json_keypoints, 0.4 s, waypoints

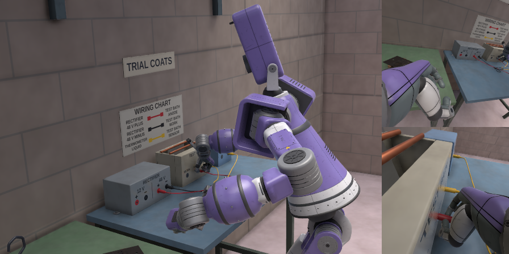R 525 -443 38, 43 1 -90, -34 -92 -17, 1, tips 18 36 106, 18 59 107, 7 46 63, -10 43 56. L 246 394 179, -12 -70 -71, -99 17 0, 13, tips 18 -27 106, 18 -66 108, 6 -44 74, -10 -40 66. Base. Camera -219 1538 784, 36 -91 -23, -93 -35 -5
{"right": {"points": [473.2, -444.2, 146.6, 528.7, -433.9, 40.2, 521.5, -453.1, 36.6], "thumb": [18.2, 36.4, 105.7], "index": [18.4, 58.8, 106.6], "middle": [6.6, 45.5, 62.8], "ring": [-9.9, 43.2, 56.1]}, "left": {"points": [260.6, 477.7, 263.4, 229.7, 397.0, 178.6, 262.0, 391.3, 178.5], "thumb": [17.5, -27.3, 106.5], "index": [17.5, -66.5, 108.1], "middle": [5.9, -43.8, 74.1], "ring": [-9.8, -40.5, 65.9]}, "base": [0.0, 0.0, 0.000]}

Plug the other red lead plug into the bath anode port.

{"right": {"points": [476.8, -444.9, 147.8, 533.0, -433.9, 41.8, 525.2, -454.7, 37.9], "thumb": [18.5, 34.6, 105.8], "index": [18.5, 60.1, 106.7], "middle": [6.6, 45.1, 63.2], "ring": [-9.9, 43.3, 56.1]}, "left": {"points": [261.4, 477.6, 263.2, 230.3, 396.9, 178.4, 262.7, 391.2, 178.2], "thumb": [16.9, -27.5, 105.8], "index": [17.5, -66.4, 108.1], "middle": [5.8, -43.8, 74.1], "ring": [-9.8, -40.9, 65.6]}}
